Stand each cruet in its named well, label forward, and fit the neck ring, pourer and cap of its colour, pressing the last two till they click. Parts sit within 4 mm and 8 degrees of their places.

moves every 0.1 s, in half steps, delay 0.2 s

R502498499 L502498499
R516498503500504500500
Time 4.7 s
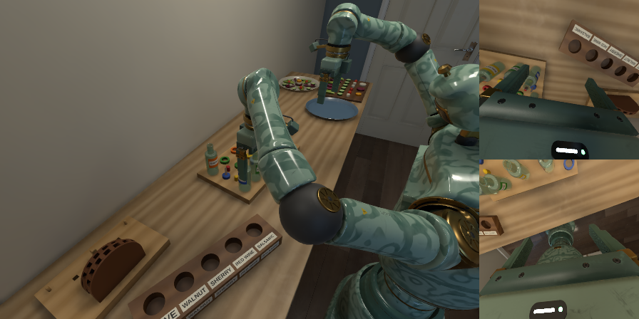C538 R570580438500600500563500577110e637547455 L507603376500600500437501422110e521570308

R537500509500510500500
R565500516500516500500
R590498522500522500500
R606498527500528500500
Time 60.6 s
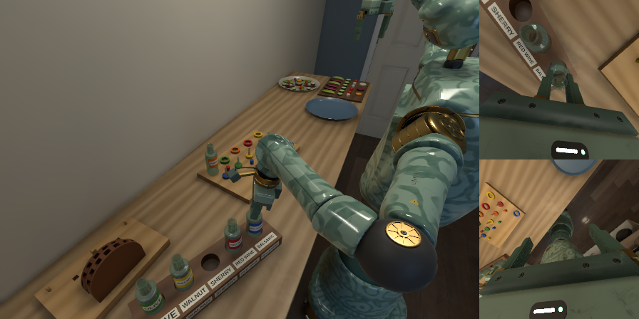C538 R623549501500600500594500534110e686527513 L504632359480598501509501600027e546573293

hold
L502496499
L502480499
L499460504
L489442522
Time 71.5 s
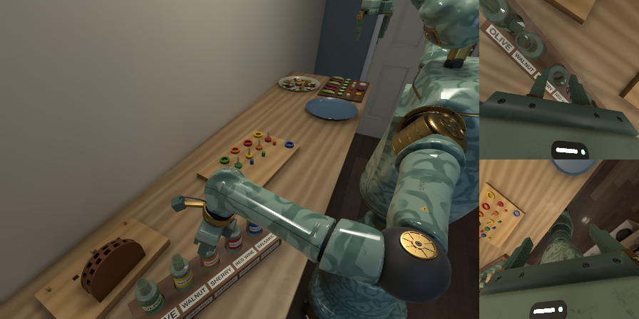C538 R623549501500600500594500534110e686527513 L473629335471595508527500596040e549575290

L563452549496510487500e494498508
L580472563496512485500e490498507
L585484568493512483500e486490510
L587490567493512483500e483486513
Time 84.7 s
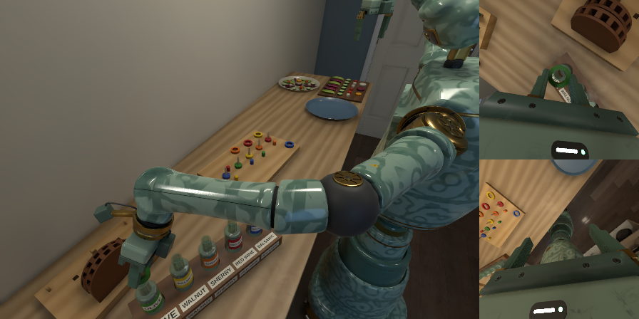C538 R623549501500600500594500534110e686527513 L442620312465592480516527595038e532565307

L500500500
hold
hold
hold
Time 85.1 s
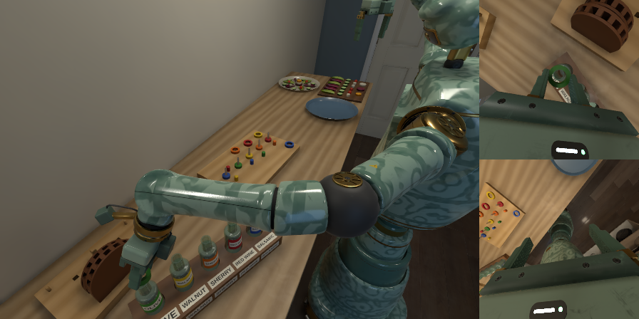C538 R623549501500600500594500534110e686527513 L442621312465592480516527595038e532565308

L502504499
L501508498501500502500
L499508498
L500506500
L501506502
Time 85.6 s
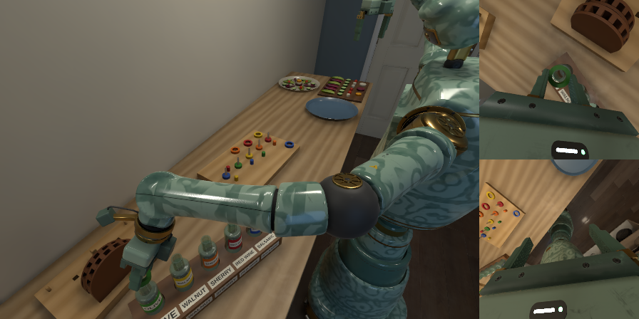C538 R623549501500600500594500534110e686527513 L442622311465591480516527595038e532565307

L502506499
L501504496
L500502492502500499500
L500504492514500498500
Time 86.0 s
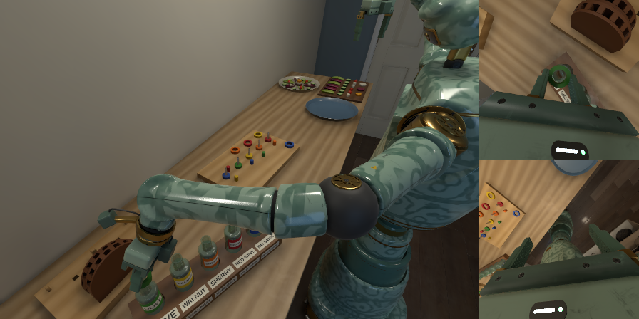C538 R623549501500600500594500534110e686527513 L442623311465591480516527595038e532566307

L500504494528500496500
L501506496536500494500
L501504498536500494500
L500502500522500498500
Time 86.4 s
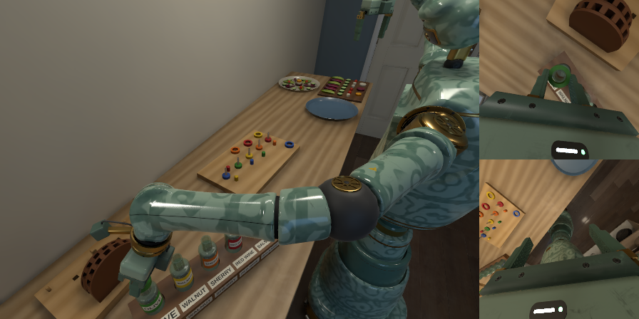C538 R623549501500600500594500534110e686527513 L442624310468595496517509598038e532567307

hold
hold
hold
L502508499
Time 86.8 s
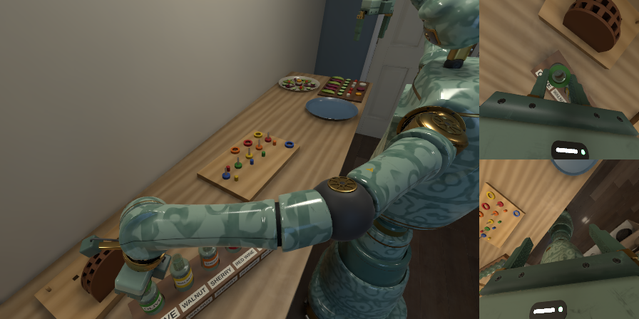C538 R623549501500600500594500534110e686527513 L442625310469595506517499599038e531568308

L502520499
L500526500
L500524500
L500520500
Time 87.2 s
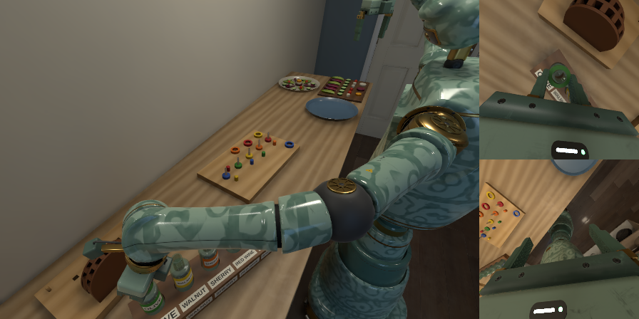C538 R623549501500600500594500534110e686527513 L442628310469595506517500599038e531568308

L500516500
L500508500
L500504500500500500518
hold
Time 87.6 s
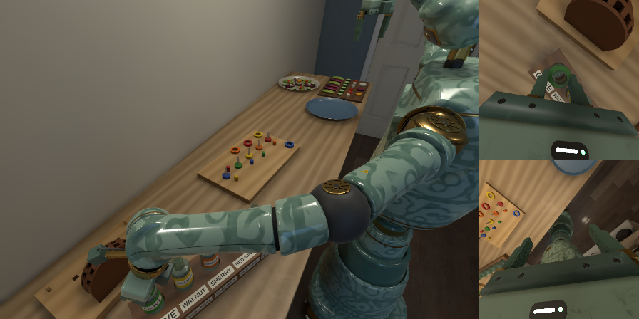C538 R623549501500600500594500534110e686527513 L442632310469595506517499599038e531570308

hold
hold
L502496499
L502478499
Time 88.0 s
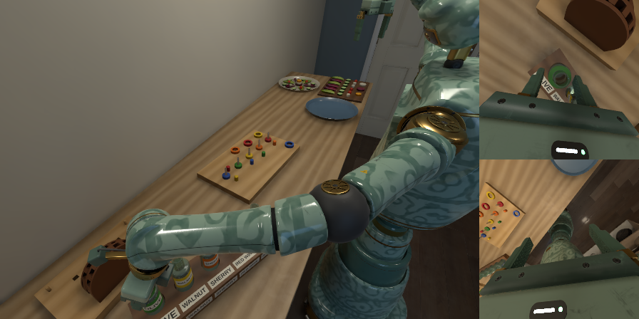C538 R623549501500600500594500534110e686527513 L442632310469595506517499599056e531570309

L503456503500502500500
L511432524500506500503
L520422550501510502500
L532444585501514504500
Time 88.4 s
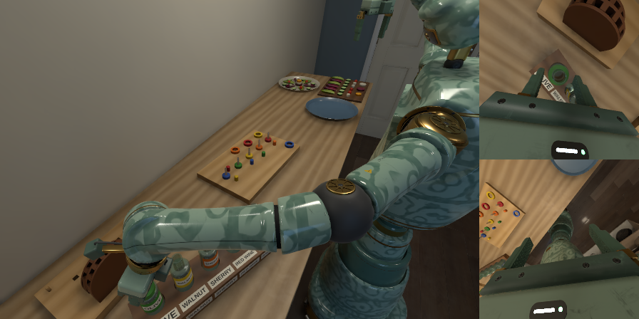C538 R623549501500600500594500534110e686527513 L442624312469595506519499598059e532567307

L544474612501518504500
L549494625501520504500
L550502627503518503500
L551508631503516503500
